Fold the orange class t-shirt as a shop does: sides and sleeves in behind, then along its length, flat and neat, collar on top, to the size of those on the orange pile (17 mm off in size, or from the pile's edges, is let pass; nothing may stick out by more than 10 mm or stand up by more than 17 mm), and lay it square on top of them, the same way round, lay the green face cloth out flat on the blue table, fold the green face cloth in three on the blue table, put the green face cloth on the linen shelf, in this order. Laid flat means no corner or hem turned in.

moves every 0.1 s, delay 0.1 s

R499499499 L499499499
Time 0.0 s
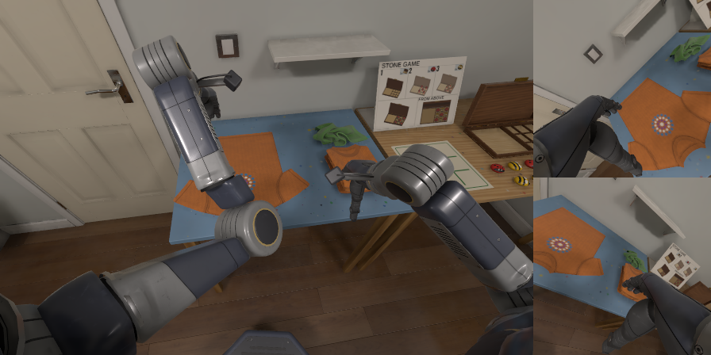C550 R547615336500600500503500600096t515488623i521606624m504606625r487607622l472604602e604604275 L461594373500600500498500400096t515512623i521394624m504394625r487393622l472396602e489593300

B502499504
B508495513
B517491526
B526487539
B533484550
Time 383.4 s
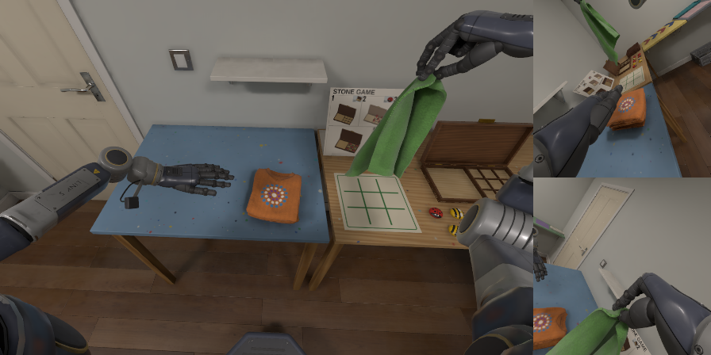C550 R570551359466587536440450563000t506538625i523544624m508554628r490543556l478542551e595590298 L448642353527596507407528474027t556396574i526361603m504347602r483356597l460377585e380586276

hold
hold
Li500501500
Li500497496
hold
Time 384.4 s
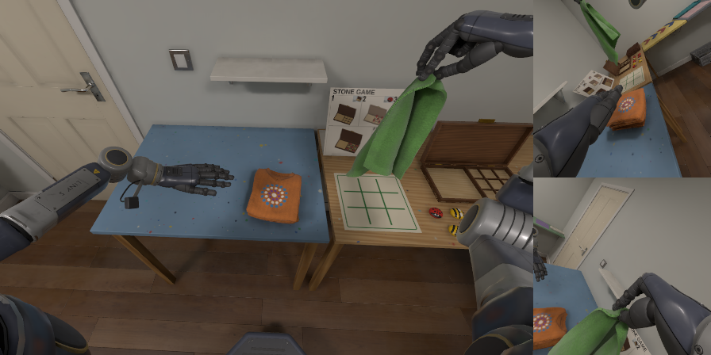C550 R570551359466587536440450563000t506538625i523544624m508554628r490543556l478542551e595590298 L448642353527596507407528474028t556396574i526360601m504347602r483356597l460377585e380586276

Li501497496
hold
hold
hold
hold
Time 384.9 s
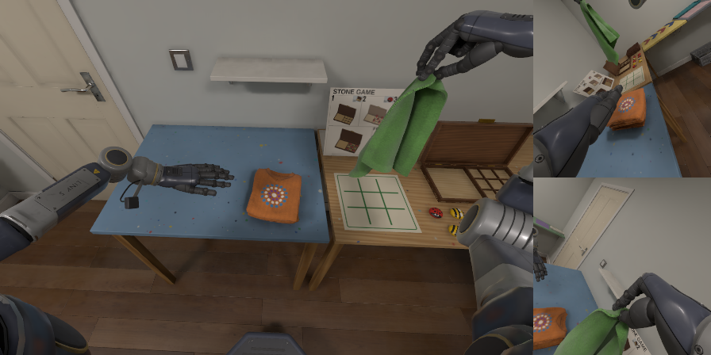C550 R570551359466587536440450563000t506538625i523544624m508554628r490543556l478542551e595590298 L448642353527596507407528474028t556396574i527360601m504347602r483356597l460377585e380586276

Li500497496
hold
hold
hold
hold
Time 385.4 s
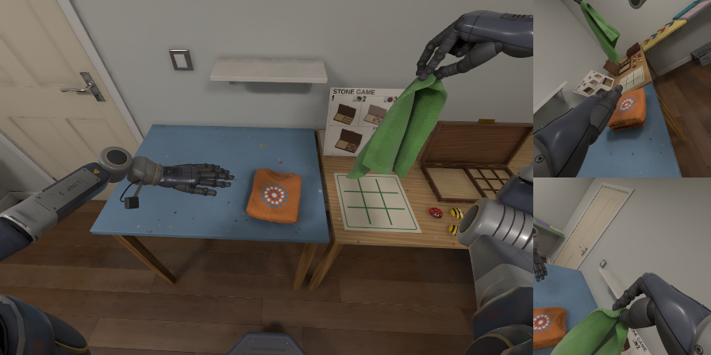C550 R570551359466587536440450563000t506538625i523544624m508554628r490543556l478542551e595590298 L448642353527596507407528474028t556396574i526359601m504347602r483356597l460377585e380586276

Li500501500
Li500497496
hold
hold
hold
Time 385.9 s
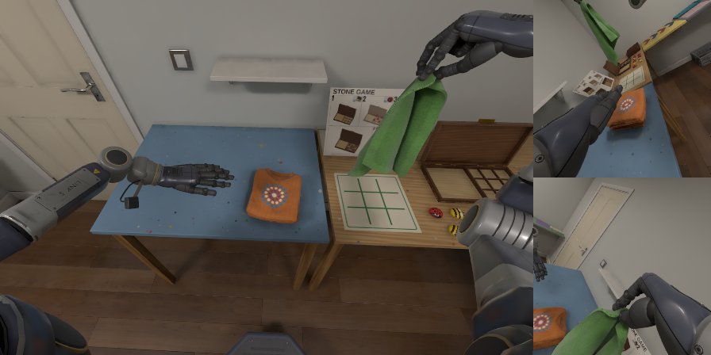C550 R570551359466587536440450563000t506538625i523544624m508554628r490543556l478542551e595590298 L448642353527596507407528474028t556396574i526359601m504347602r483356597l460377585e380586276

hold
hold
L502506492500498500500i500501500
L504514484500496500500i501497496
L506522478500495501500
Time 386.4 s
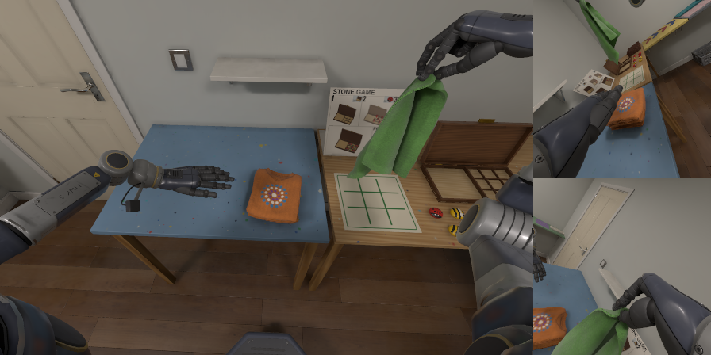C550 R570551359466587536440450563000t506538625i523544624m508554628r490543556l478542551e595590298 L449645349526596508408527472027t556396574i526361603m504347602r483356597l460377585e380587272

L507526475500493501500
L509528476500492500500
L511528479500493500500i500501500
L512527481500493500500i500497496
L512527483500493500500i500497496
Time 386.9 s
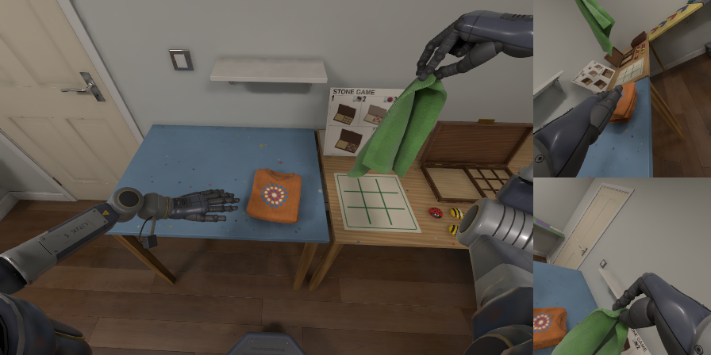C550 R570551359466587536440450563000t506538625i523544624m508554628r490543556l478542551e595590298 L454660338524596511413527459027t556396574i526361603m504347602r483356597l460377585e380594262

L513527485500493500500
L513527487500494501500e506513495
L513526489500494501500
L514526491500494500500
L516526492500494500500
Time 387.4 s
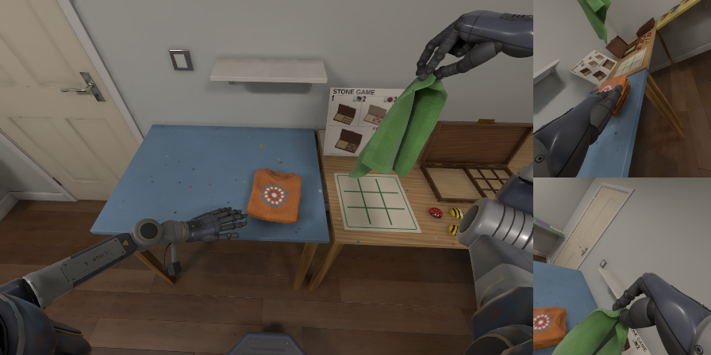C550 R570551359466587536440450563000t506538625i523544624m508554628r490543556l478542551e595590298 L462675332522597514418526449028t556396574i526360601m504347602r483356597l460377585e383601260

L516525494500494501500
L515525495500494501500
L516525496500494500500
L517525499501494500500
L518523502501494500500
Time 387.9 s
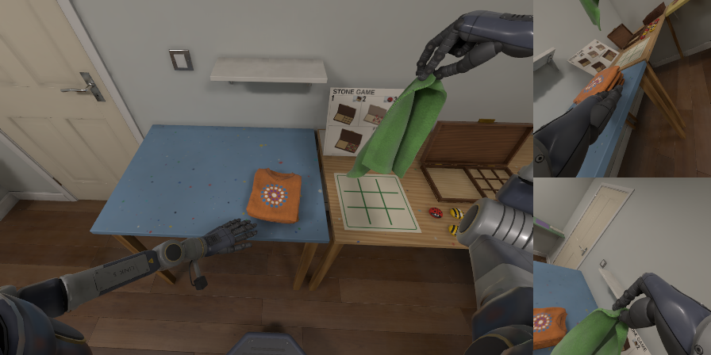C550 R570551360466587536440450563000t506538625i523544624m508554628r490543556l478542551e595590298 L471690331520597516425526439028t556396574i526360601m504347602r483356597l460377585e388605268

L519522505500495500500
L518520507500496500500
L515515507500497500500
L510510505501497500500
L506505502
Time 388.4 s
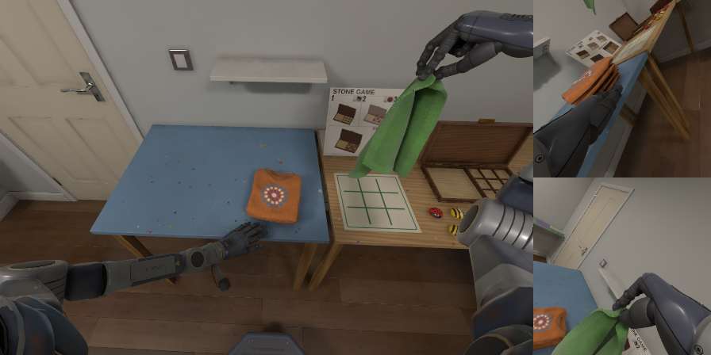C550 R570551359466587536440450563000t506538625i523544624m508554628r490543556l478542551e595590298 L479700334519597517430526434028t556396574i526360601m504347602r483356597l460377585e397609279

hold
hold
hold
hold
hold
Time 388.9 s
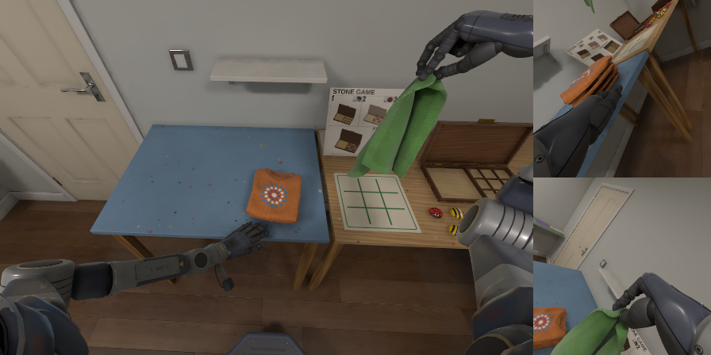C550 R570551359466587536440450563000t506538625i523544624m508554628r490543556l478542551e595590298 L480700334519597518430526434028t556396574i526360601m504347602r483356597l460377585e398610279

hold
L501499500
L503499501
L504499503
L504500503500499500500
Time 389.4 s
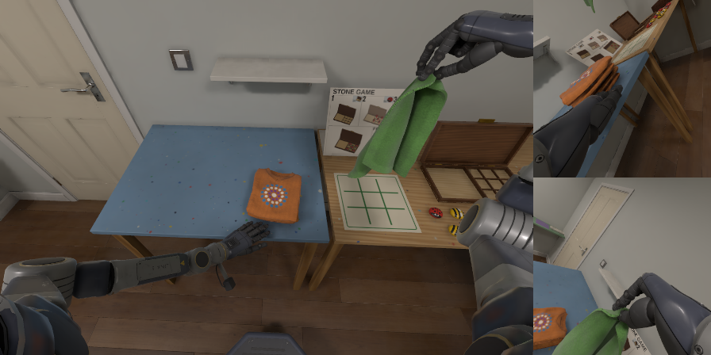C550 R570551359466587536440450563000t506538625i523544624m508554628r490543556l478542551e595590298 L481700335519597518430526434028t556396574i526359601m504347602r483356597l460377585e398609281

L504500502
L504499502500499500500
L504499503
L504500502
L505499502500499500500r500501501
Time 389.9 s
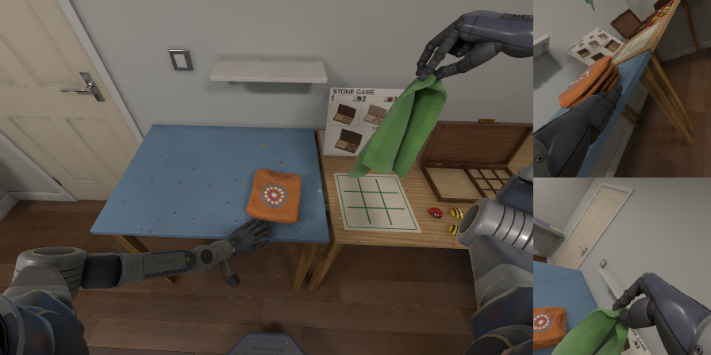C550 R570551359466587536440450563000t506538625i523544624m508554628r490543556l478542551e595590298 L484700337519597518431526433028t556396574i526359601m504347602r483356598l460377585e401609285

L505499503r500501501
L504499503i500501500r499501501
L504500502i500497496r499500501
L504499503500499500500
L505499503r499499499
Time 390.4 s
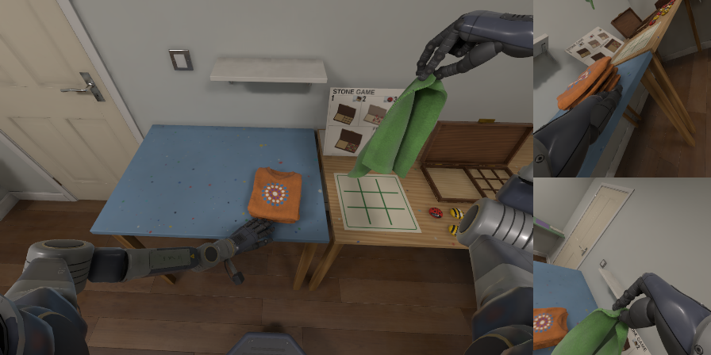C550 R570551359466587536440450563000t506538625i523544624m508554628r490543556l478542551e595590298 L486700339518597518432525432028t556396574i526360601m504347602r483358600l460377585e403608289

L504499503r499497497
L504500502r500496496
L504500502501499500500r500496496
L505499502i500501500r500497496
L504499502500499500500i501497496
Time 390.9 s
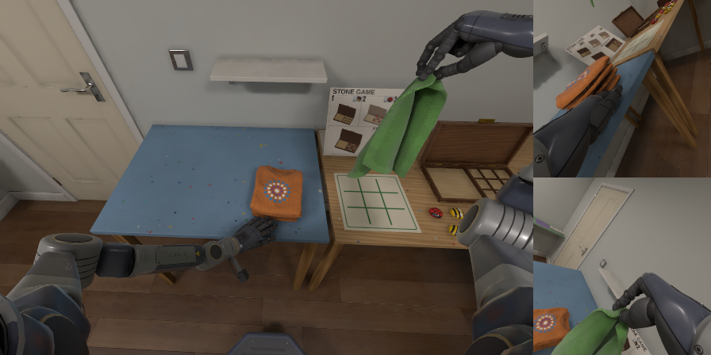C550 R570551359466587536440450563000t506538625i523544624m508554628r490543556l478542551e595590298 L489700341518597518432526431028t556396574i526360601m504347602r482354597l460377585e406608291

L503499502
Lr500499498
Lr500498497
Li500501500
Li500497496r499497496
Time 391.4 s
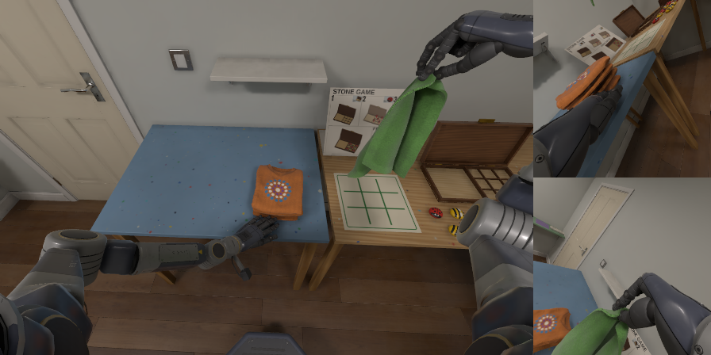C550 R570551359466587536440450563000t506538625i523544624m508554628r490543556l478542551e595590298 L490700341518597519433526430028t556396574i527360601m504347602r483356599l460377585e407607292

Li500497496r499497495
hold
Lr499497495
L499500499r499497495
Lr499497494
Lr499497494
Lr499497494
Lr499496493
L501499501r499496493
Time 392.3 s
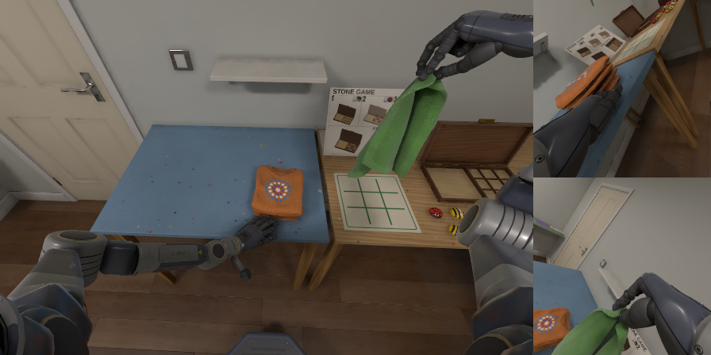C550 R570551359466587536440450563000t506538625i523544624m508554628r490543556l478542551e595590298 L489700341518597518433526430028t556396574i526360601m504347602r482355597l460377585e407608292

L503499503500499500500r499496492
L504499503r499495490
L505499503500499499500r499495490
L504499503r499495490
L504499502500499500500r499497493
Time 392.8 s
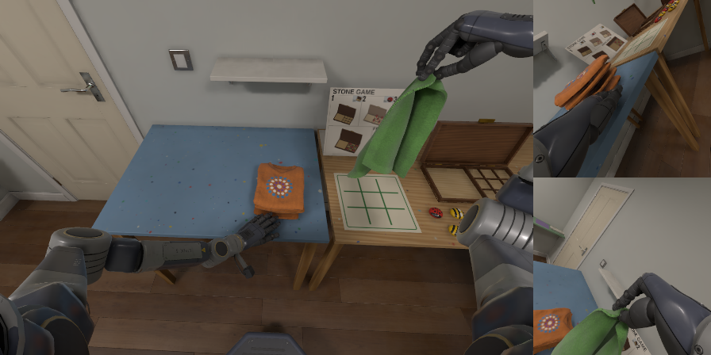C550 R570551359466587536440450563000t506538625i523544624m508554628r490543556l478542551e595590298 L492700343518597518434526429028t556396574i526360601m504347602r482350588l460377585e409608294

L504499502500498500500r499499497
L504499502
L504499503501499500500r500501502
L504499502r500501503
L502499501r500502504
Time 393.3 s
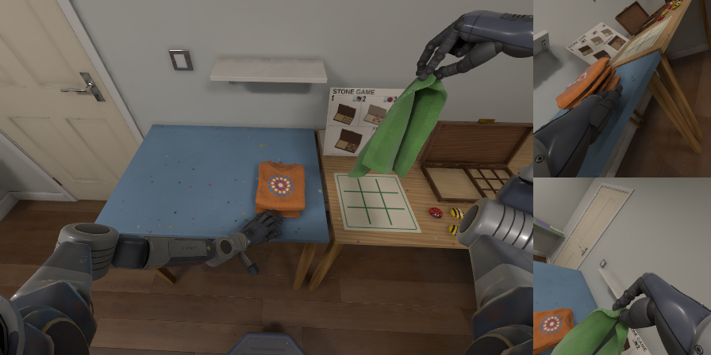C550 R570551359466587536440450563000t506538625i523544624m508554628r490543556l478542551e595590298 L494700345518597519436526428028t556396574i526360601m505347602r481349587l460377585e411608296

Lr500502504
Lr500502504
Lr501502504
L498500498r501502504
L496500495r501502504
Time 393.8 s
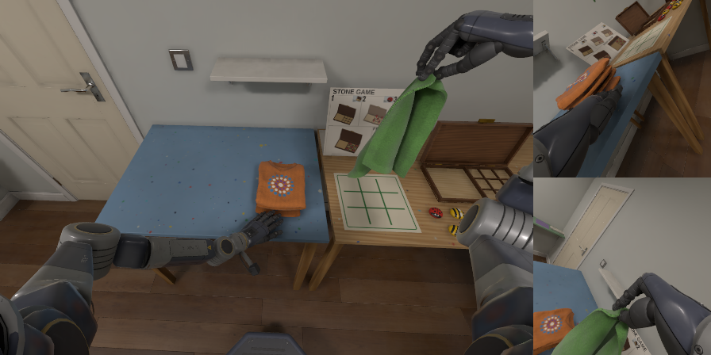C550 R570551359466587536440450563000t506538625i523544624m508554628r490543556l478542551e595590298 L494700345518597519436526428028t556396574i526359601m505347602r482352593l460377585e411608296

L494499492r500503504
L492499490
L490499488e492497497
L491499488499499500500e493497497
L492500490e493499496
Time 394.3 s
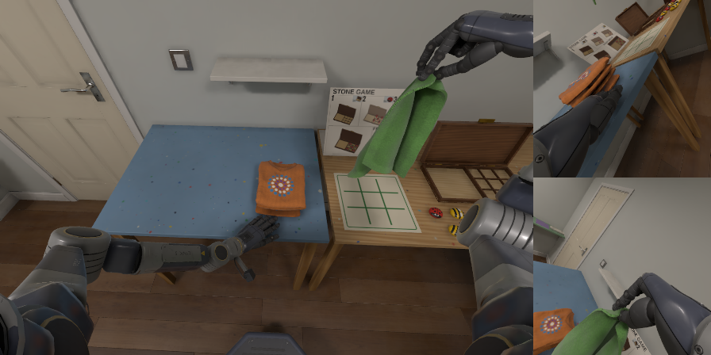C550 R570551359466587536440450563000t506538625i523544624m508554628r490543556l478542551e595590298 L490700340517597519436526428028t556396574i526359601m505347602r482356597l460377585e407607293

L493500492e494500496
L495500494
L498499497
Li500501500
Li500497496
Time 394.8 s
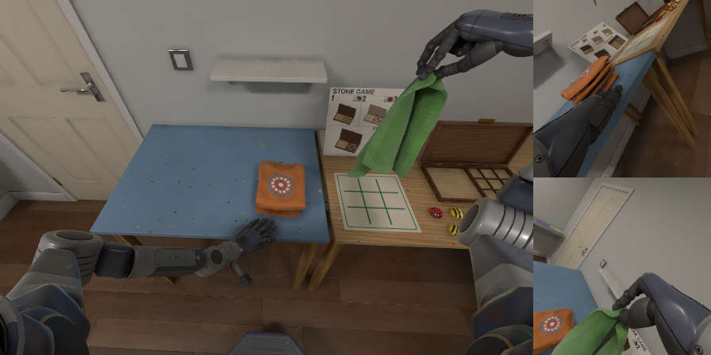C550 R570551359466587536440450563000t506538625i523544624m508554628r490543556l478542551e595590298 L488700338517597519436526427028t556396574i526360601m505347602r482356597l460377585e405607292

hold
Li501495494
hold
L501498498
L504494497501500500500i500501500
L509489495502499499500
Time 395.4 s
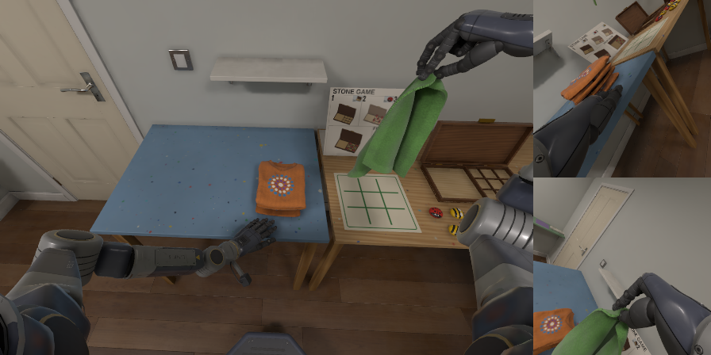C550 R570551359466587536440450563000t506538625i523544624m508554628r490543556l478542551e595590298 L489699337517597519436526427028t556396574i527359600m505347602r482356597l460377585e405606293

L515486494
L518485494501499499500i500495494
L519487496502499499500
L520489498502499499500e514500510
L522491500502499499500e516500510
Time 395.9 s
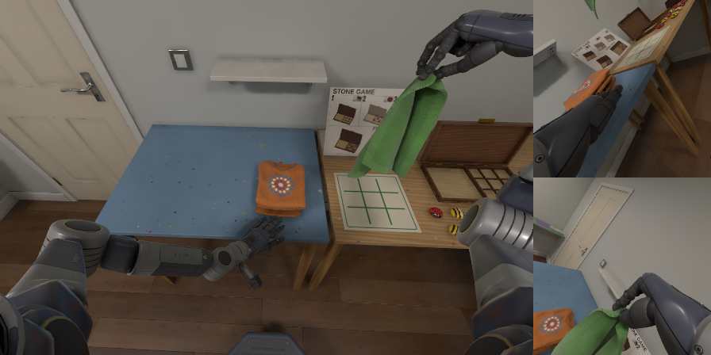C550 R570551359466587536440450563000t506538625i523544624m508554628r490543556l478542551e595590298 L498693335519596522438529427028t556396574i526360601m505347602r482356597l460377585e410605297

L522492502502499499500e516502508
L520494503501499498500e516504506
L518495505501499498500i500501500
L514497505501499499500i501497496
L510498503
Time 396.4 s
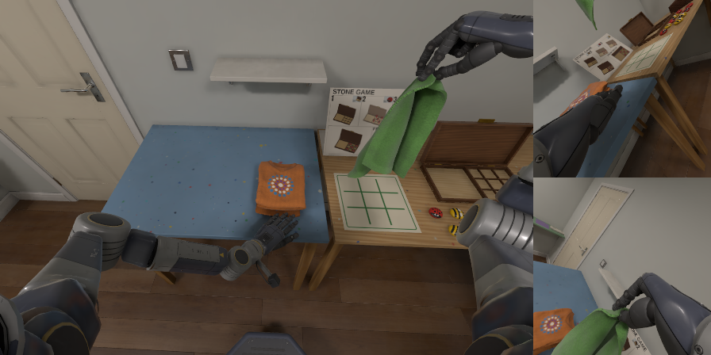C550 R570552359466587536440450563000t506538625i523544624m508554628r490543556l478542551e595590298 L509690338520595525440532426027t556396574i526361602m505347602r482356597l460377585e418606301

hold
hold
hold
L500499501i500501500
L501499503501500500500i500497497
